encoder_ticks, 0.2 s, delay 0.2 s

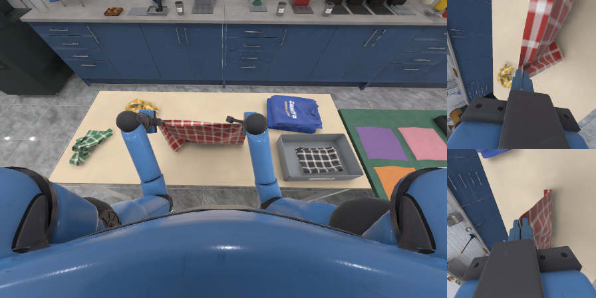R joints -18 8 125 -12 -96 104, 545 -112 283, 62 -2 -78, -78 1 -62, 6. L joints 17 9 124 11 -96 -103, 553 319 286, 62 -1 -78, -78 1 -62, 3. Torso joints 760. Base. Head 0 62. Camera 95 0 867, 47 0 -88, 0 -100 0
1842,2137,3472,1911,955,3230,6,2246,2150,3461,2176,955,874,3,760,0,0,2048,2049,2754

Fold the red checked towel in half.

1817,2060,3506,1910,946,3258,0,2268,2074,3496,2176,945,849,5,760,0,0,2048,2050,2754
